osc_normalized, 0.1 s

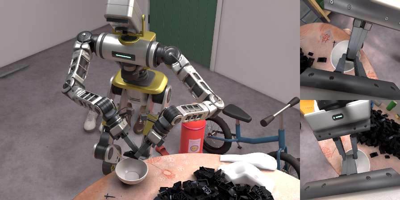R 532 216 118, 20 70 -68, 88 17 44, 0. L 536 233 102, 44 -51 -73, -89 -17 -42, 24. Camera 1634 645 1210, -77 -26 -58, -33 95 1

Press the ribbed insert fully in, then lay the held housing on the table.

[0.007, 0.007, -0.009, 0.000, 0.000, 0.000, 0.99, 0.000, 0.000, 0.000, 0.000, 0.000, 0.000, 1.00]
